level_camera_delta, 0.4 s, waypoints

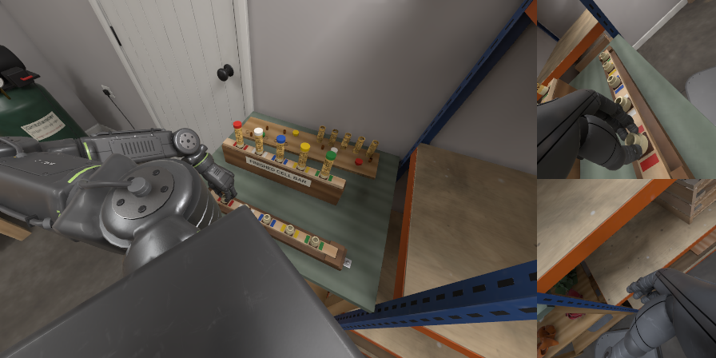R 367 490 -211, -63 48 61, 74 61 28, 81, tips 13 -10 103, 18 89 104, 3 90 105, -11 90 102, -24 88 86. L -138 537 342, 0 100 1, -92 0 40, 11, tips 13 -27 104, 20 -50 105, 5 -51 104, -8 -36 48, -18 -35 43. Base. Head 53 53. Camera 595, 0 79 61, 100 0 0

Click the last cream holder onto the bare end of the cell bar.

R500500501500500500500 L499506499500500500489t501489497i499505499m500503500r499500499l500500500 B500500500
